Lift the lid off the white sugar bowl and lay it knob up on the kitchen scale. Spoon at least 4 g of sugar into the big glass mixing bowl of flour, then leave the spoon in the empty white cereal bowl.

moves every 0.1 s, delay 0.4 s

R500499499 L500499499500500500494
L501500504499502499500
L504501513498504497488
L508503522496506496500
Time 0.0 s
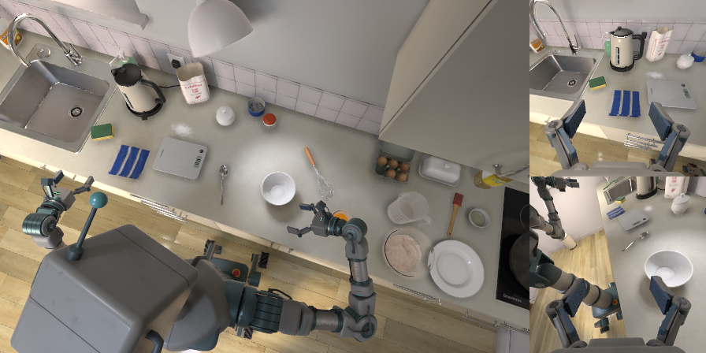C572 R531763299417549527546531583096e584771213 L336755335509545589599507486096e334799247

L513505528495507496494
L519506532494507495500
L525506534494507495494
L532507534494506496500
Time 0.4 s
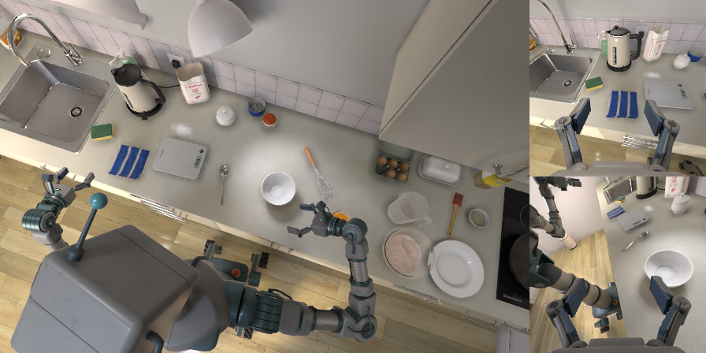C572 R531763299417549527546531583096e584771213 L338756339514547587598504482083e332797249

L537507533495504497494
L541507530496502498500
L543507527497501498494e497485528
L545507525497502498500e500487530
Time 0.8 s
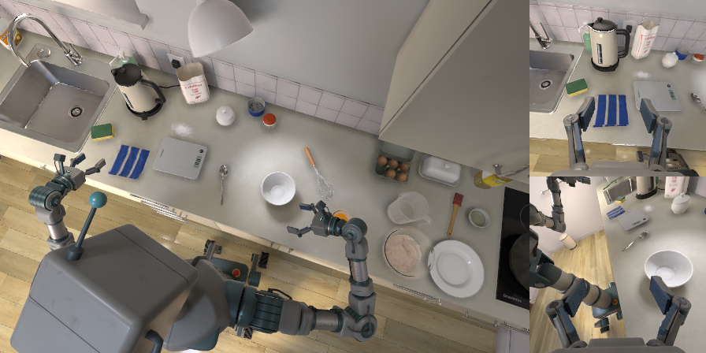C572 R531763299417549527546531583096e584771213 L347760354527553580596495471072e327791257

L545507525498502497494e504489532
L545507526498502497500e508491535
L544508526497502497494e515496537
L544508527496502498500e523500541
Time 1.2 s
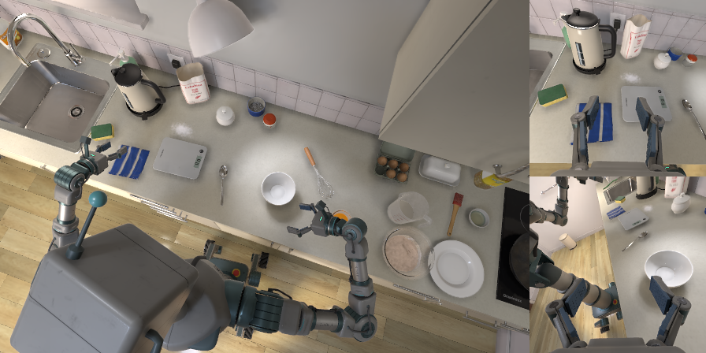C572 R531763299417549527546531583096e584771213 L365764367531558575594490468060e323783269

L544507527496502499500e530503543
L544507527495502500500e535504543
L545506526494502502500e540501543
L545504526494501503500e543498542
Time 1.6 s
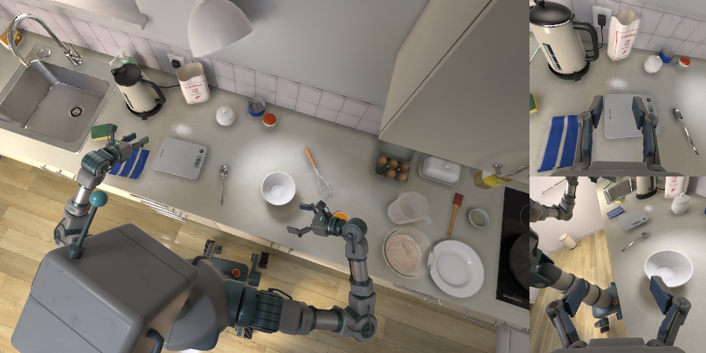C572 R531763299417549527546531583096e584771213 L385768379536561571593485466048e327779284

L545503525494500504500
L546504525495500505500
L546503526495499506500
L545504527495499506500
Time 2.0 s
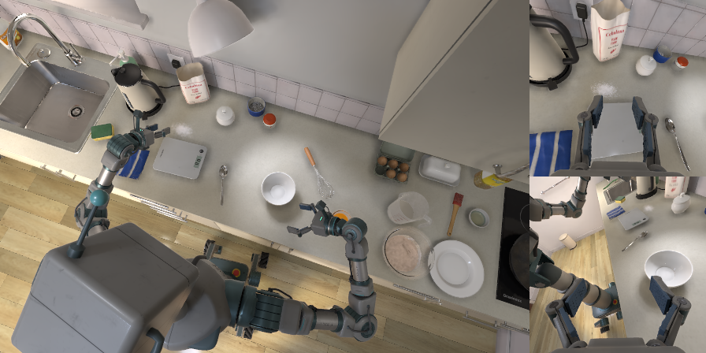C572 R531763299417549527546531583096e584771213 L404771392536567564592484465048e341780303

L544504527496498506500
L544505527497498506500
L543506526498498505500
L540510525498499505500
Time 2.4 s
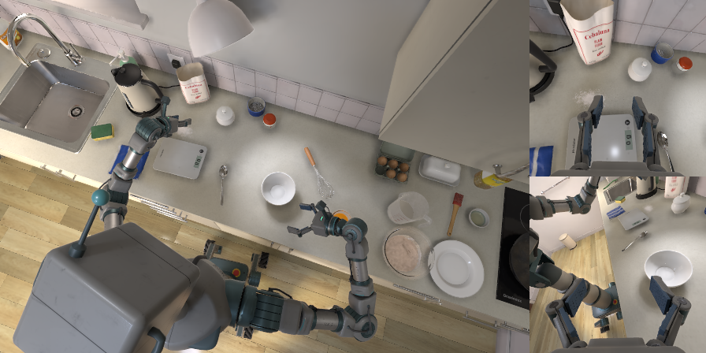C572 R531763299417549527546531583096e584771213 L424774403530576558594489467048e360776319

L535514524498499504500
L527517522499499503500e537478507
L520518518
L512518514501500501500
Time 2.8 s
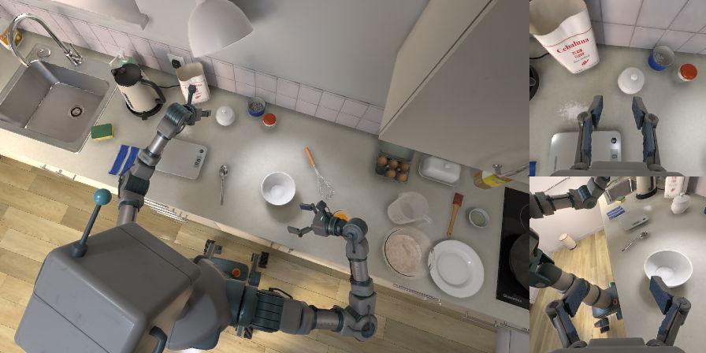C572 R531763299417549527546531583096e584771213 L443778416521581554595496469048e381767329

L507518510e517491501
L503512506e510493501
Le505497500
hold
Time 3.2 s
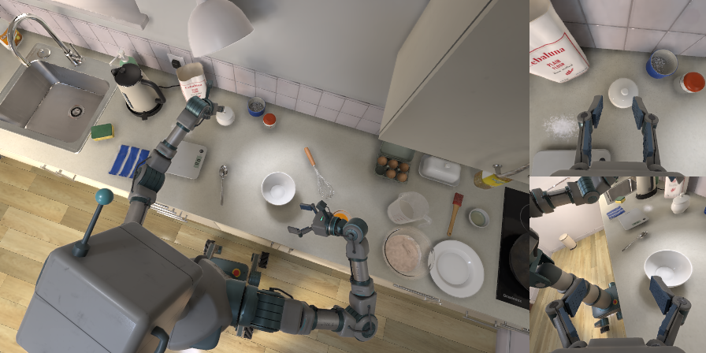C572 R531763299417549527546531583096e584771213 L455786425517583553595500470048e398759332

hold
hold
hold
hold
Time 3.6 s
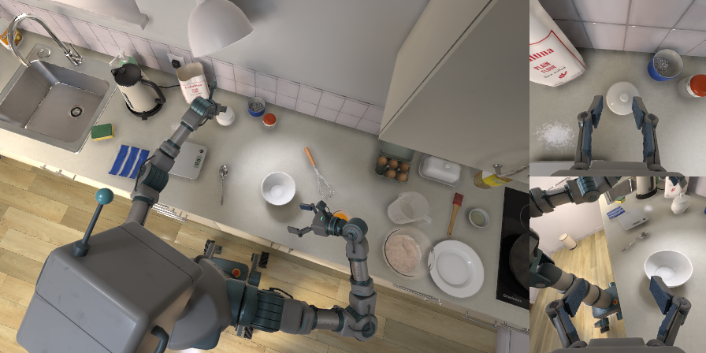C572 R531763299417549527546531583096e584771213 L456791428516583553595500470048e401757333

L498497498
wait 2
L498498498
hold
L499499499
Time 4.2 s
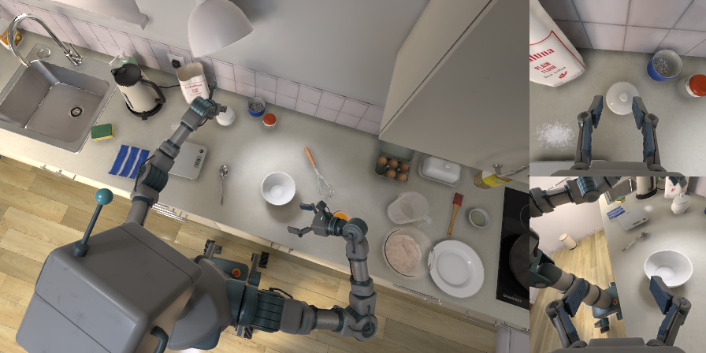C572 R531763299417549527546531583096e584771213 L456790428517583553595500470048e401757333

L502504500
L505509502501501499496
L507513503502502499500
L508516503502502499500
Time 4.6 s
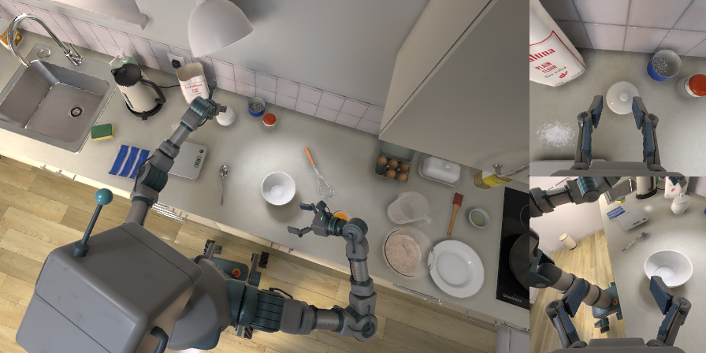C572 R531763299417549527546531583096e584771213 L456790428517583553595500470047e401757333

L506516503
L503513503501501500500
L501509502
L500506500
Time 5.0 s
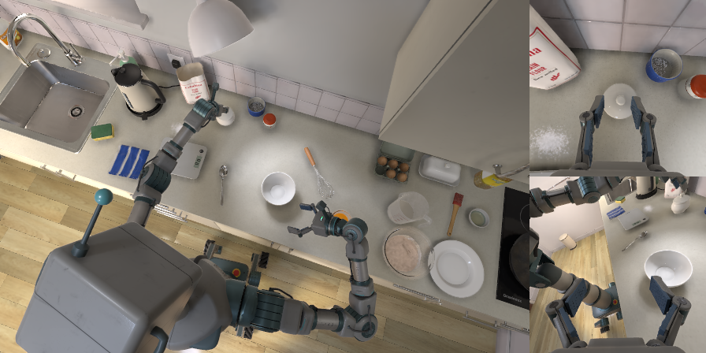C572 R531763299417549527546531583096e584771213 L459795429518582554595500468044e404757332

L498502499
L498499498
hold
L498499497500500500465
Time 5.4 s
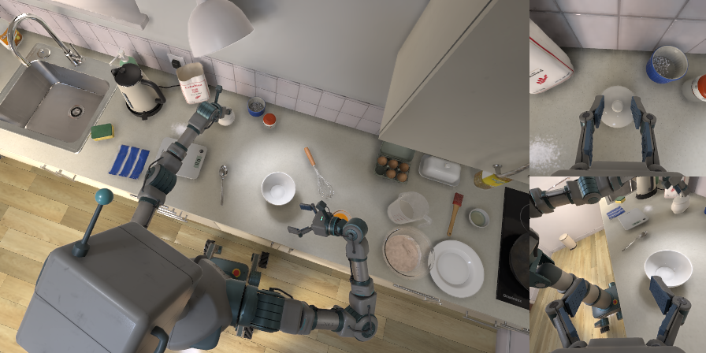C572 R531763299417549527546531583096e584771213 L461801431519582555594500467044e409757331

hold
L498498498
hold
hold
hold
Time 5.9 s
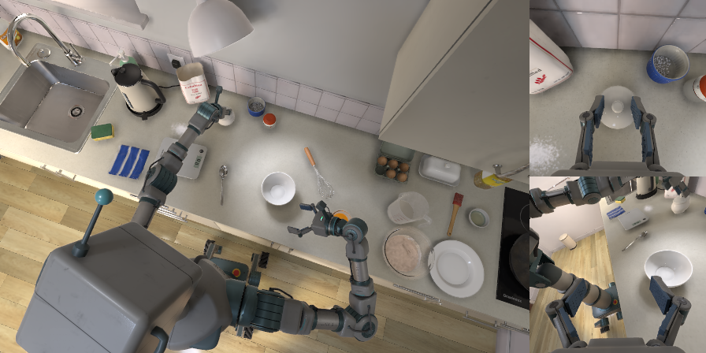C572 R531763299417549527546531583096e584771213 L461802431519581555594500467043e409757331

hold
hold
hold
hold
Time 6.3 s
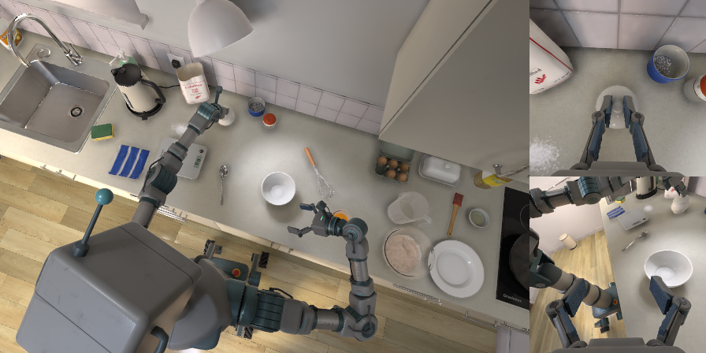C572 R531763299417549527546531583096e584771213 L461802431519581555594500467018e409757331

hold
L498497497
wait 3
L498493497
L496488496
L491482493
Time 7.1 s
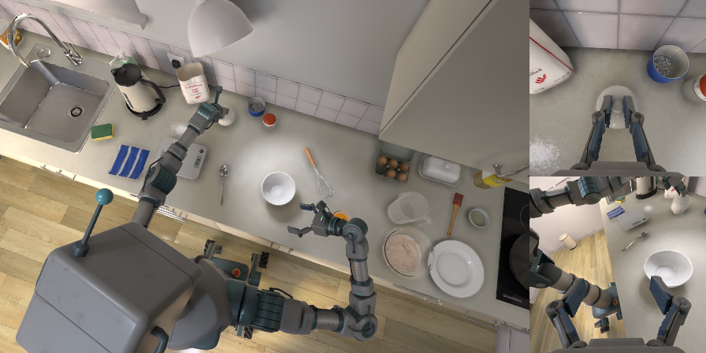C572 R531763299417549527546531583096e584771213 L460802431519581555594500467018e409757331

L487479488
L479481481500499500500
L472486475500497500500
L467492471500496500500
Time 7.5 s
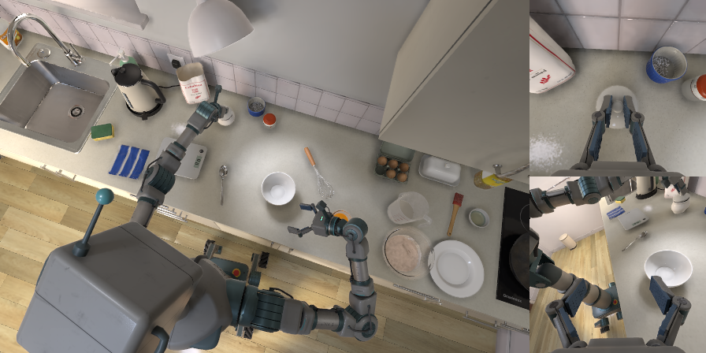C572 R531763299417549527546531583096e584771213 L460799430519581555594500467018e407757332

L464498469499496500500
L463503468499496500500e461520486
L463505467499495500500
L463506467499494500500
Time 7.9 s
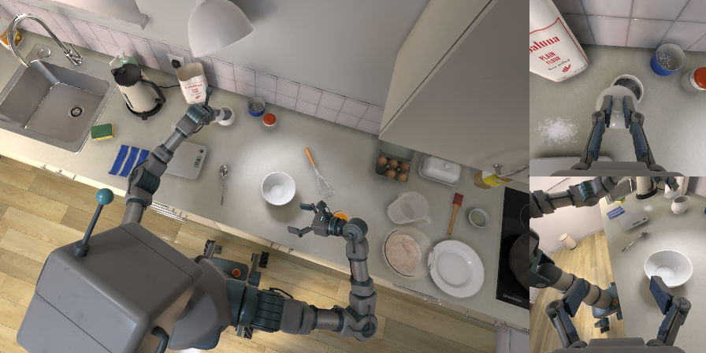C572 R531763299417549527546531583096e584771213 L450792422517581556595500470017e392763331

L463506466499494500500
L463506467500494500500
L463507467500494500500
L464508468499495500500
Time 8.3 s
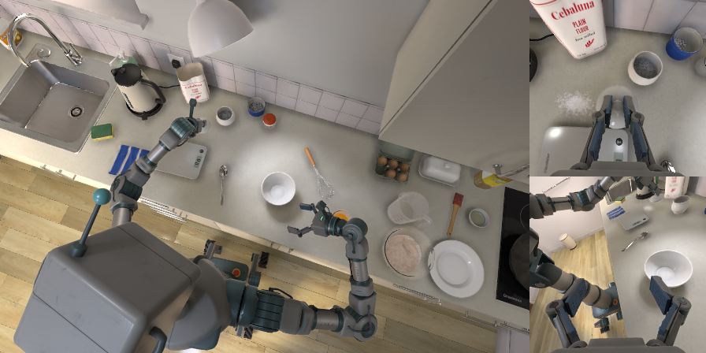C572 R531763299417549527546531583096e584771213 L435794408514581557597500476018e373772325

L466510470499496500500
L468514472499497501500
L472517476499497501500
L478519481500498500500
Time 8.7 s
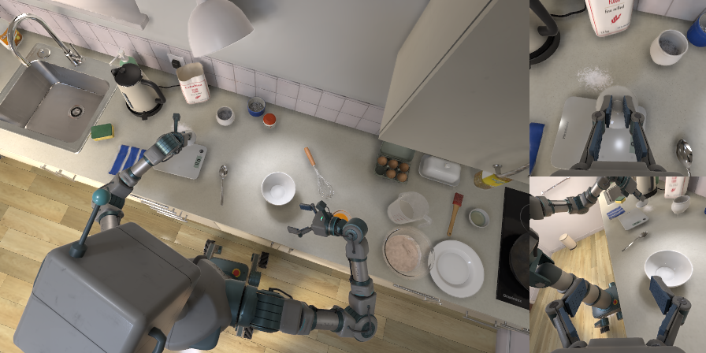C572 R531763299417549527546531583096e584771213 L419797394509581558599500485018e356776316

L483520486
L489517491
L494513494
L497509497
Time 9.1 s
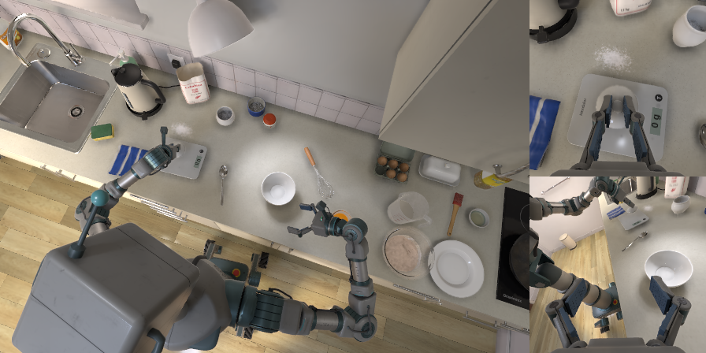C572 R531763299417549527546531583096e584771213 L407804383506581558599500490018e342777305

L499506499
L499502499
hold
hold
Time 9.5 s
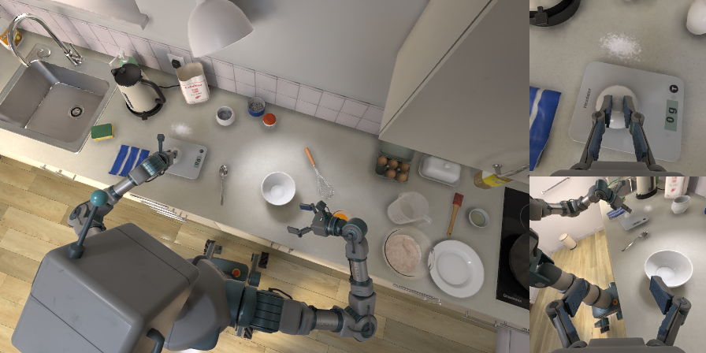C572 R531763299417549527546531583096e584771213 L403811380506581558599500490018e337778299

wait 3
L500499500
hold
L500499500
hold
hold
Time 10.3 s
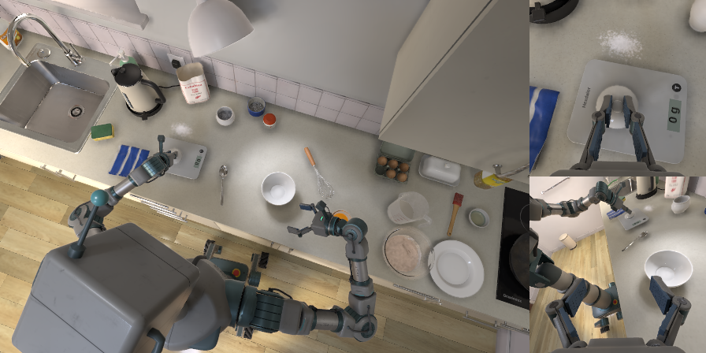C572 R531763299417549527546531583096e584771213 L403812380506581558599500490018e337779299

L499499499
L499501499500500500526
hold
hold
hold
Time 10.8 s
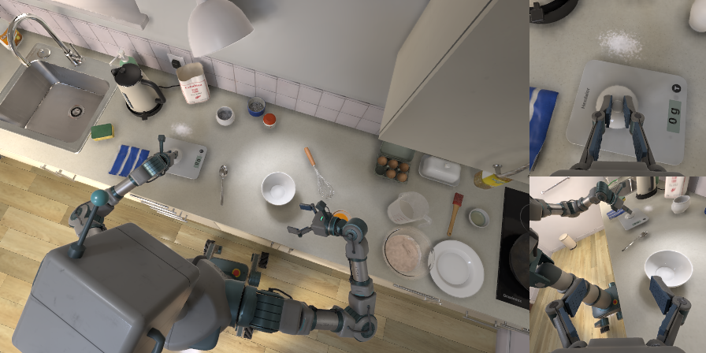C572 R531763299417549527546531583096e584771213 L403813380506581558599500490018e337779299

hold
hold
L499497499
L499492499
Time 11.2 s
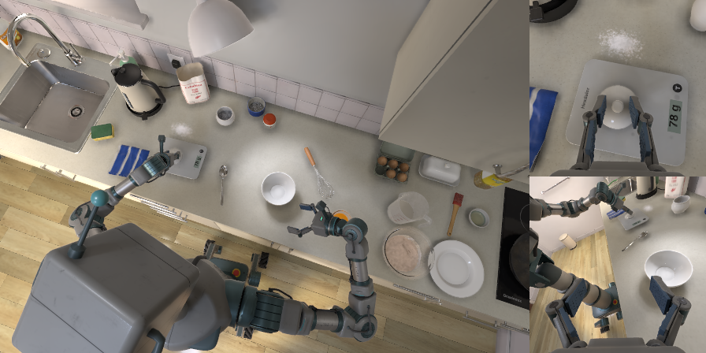C572 R531763299417549527546531583096e584771213 L403813380506581558599500490044e337779299

L498484499
L496477497
L492471495
L486466492
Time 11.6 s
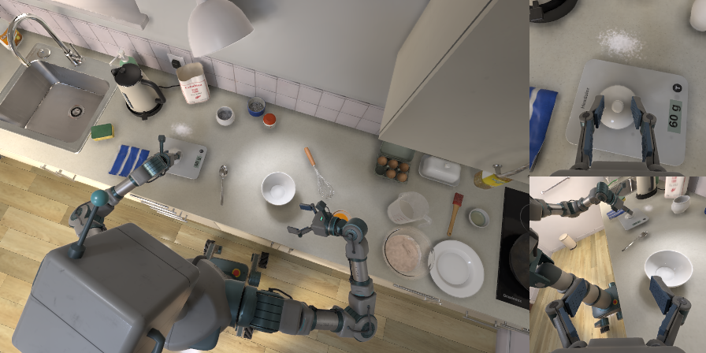C572 R531763299417549527546531583096e584771213 L403813380506581558599500490044e337779299

L481462490
L477461488
L474462487
L474463487
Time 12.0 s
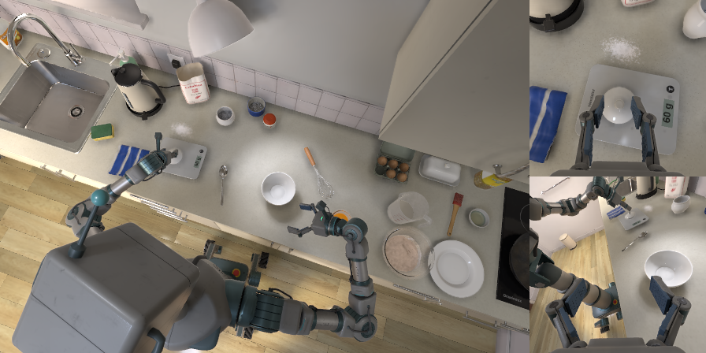C572 R531763299417549527546531583096e584771213 L401804379506581558599500490044e335776300

L477466488
L481472490
L485479492
L492488495
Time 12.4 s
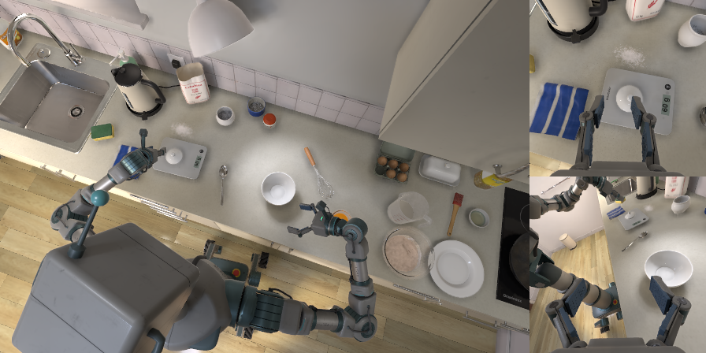C572 R531763299417549527546531583096e584771213 L392788375506581558599500490044e327766296

hold
L500498500
hold
hold
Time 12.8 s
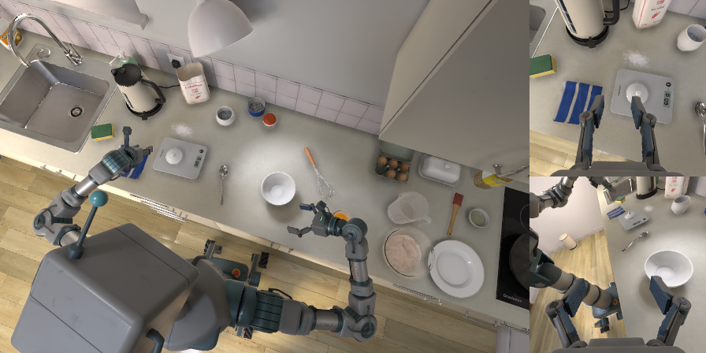C572 R531763299417549527546531583096e584771213 L384776370506581558599500490044e321757292

B501504499
B502512499
B503521498
B504530496
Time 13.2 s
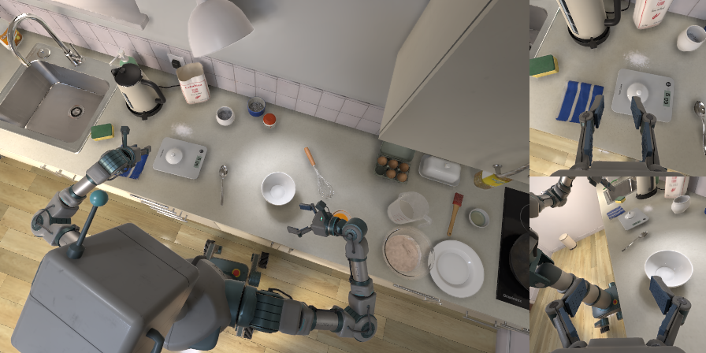C572 R531763299417549527546531583096e584771213 L383776370506581558599500490044e320757292

B505538495
B506544495
B506550494
L497500499 B507556493
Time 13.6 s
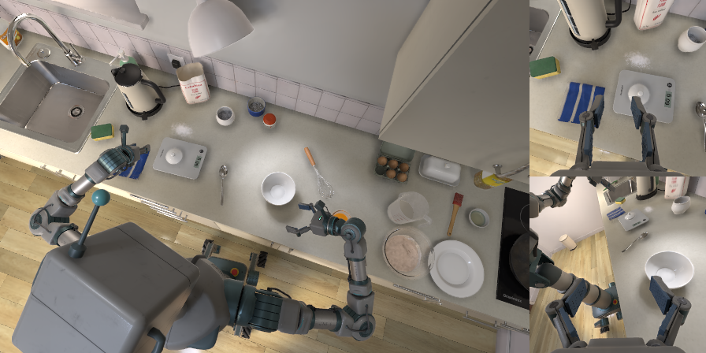C572 R529763300417548528546531583096e580770214 L381775372506581558599501489044e316757293

B508560492
B509563492
B510567492
B510570492
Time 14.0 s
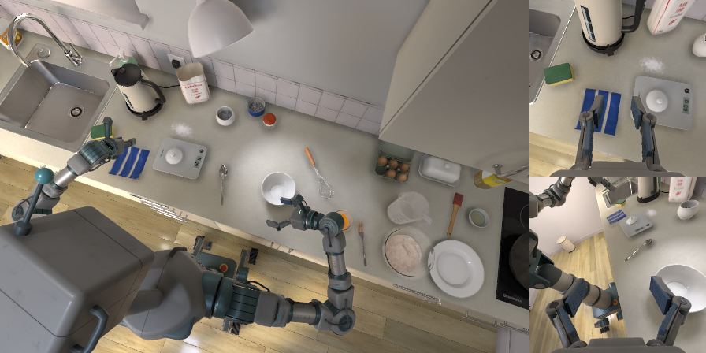C572 R510763306418549529547531582096e562770219 L364775380507581558599500488044e299756301

B509569492
B509569492
B510567492
B509565492
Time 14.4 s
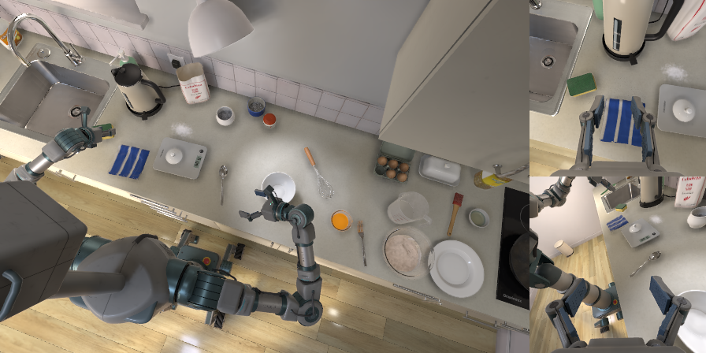C572 R486763314418549531549531581096e535770226 L341775391508581557599500486044e274756315

B508561492
B508558493
B508552494
B506545494
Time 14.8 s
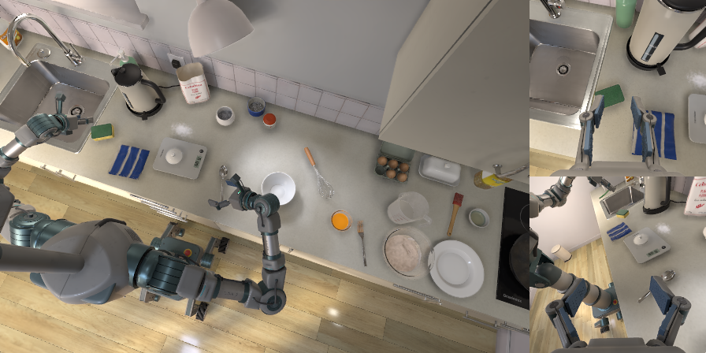C572 R459763324419549533551531580096e506771234 L316776404510581557599500483044e248757330

B505539495
B504531496
B503523497
B502514499
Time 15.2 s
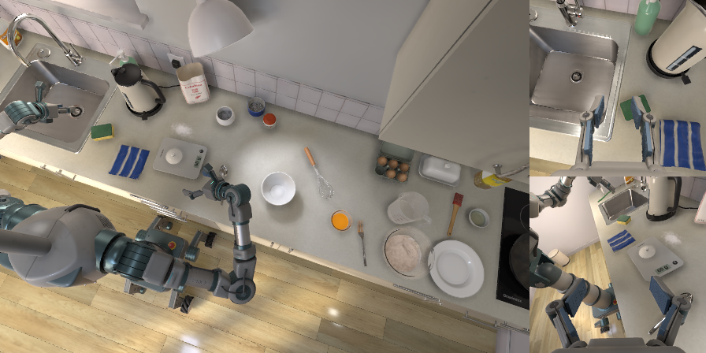C572 R436763333420549535553531579096e482771241 L296776416511582557598500481044e227757343

B501506500
hold
hold
hold
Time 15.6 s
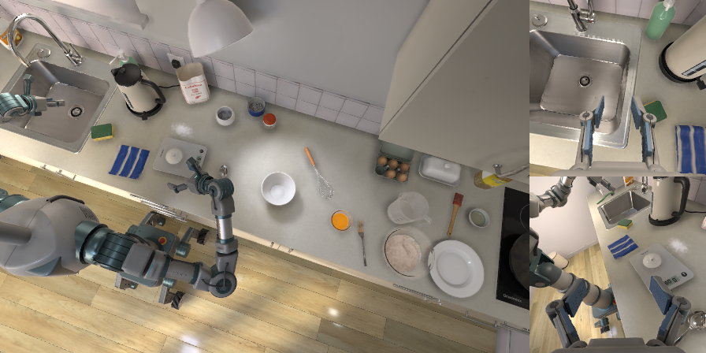C572 R424763338421549536554531578096e468771245 L284776423512582557598499480044e215757352

R498498499
hold
hold
hold
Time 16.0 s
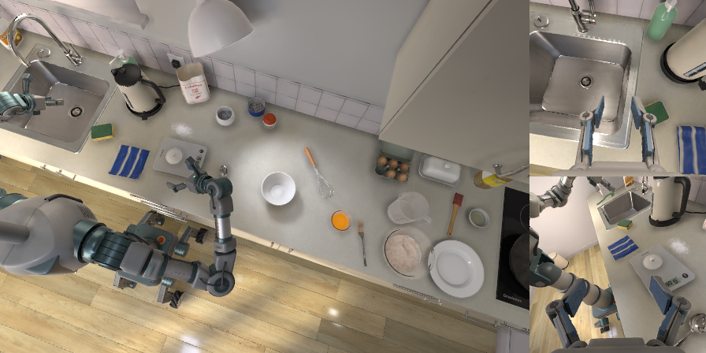C572 R424763338420549536554531578096e467771246 L284775424512581557598500479044e214757352

hold
hold
R505502498500503499489
R511506497500507497478
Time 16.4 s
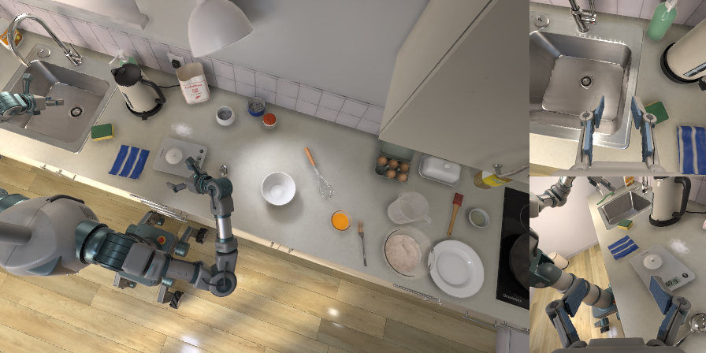C572 R424763338420549536554531578096e467771246 L284776424512582557598500480044e213757352

R516510497500510496500
R520513497500512496475
R524515497500514495500
R527517496500516494486 L499499499
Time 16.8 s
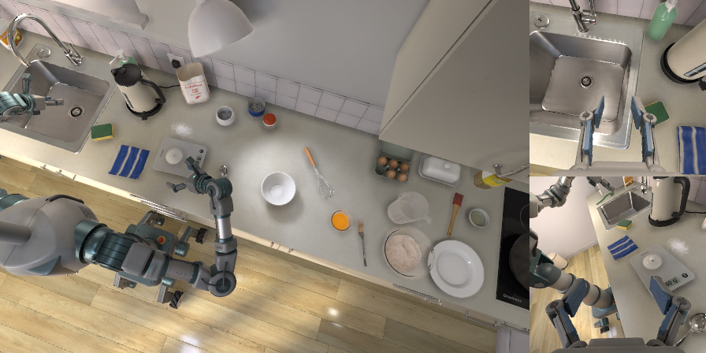C572 R424763338421549537556531577096e467771246 L284776424512582557598500480044e213757352

R527518496500517494500
R526518497500517494486
R527518497500517494500
R527518497500517494492
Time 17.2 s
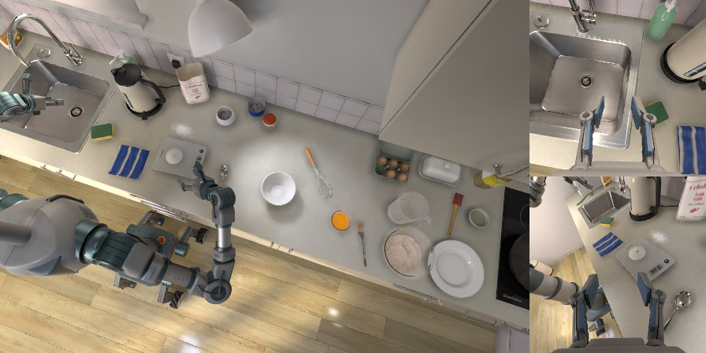C572 R433769337432554550570527566063e462777240 L284776424512581557598500480044e213757352

R527518497500517495500
R525519497500517495500
R521520496501517494500
R515520494501516493500
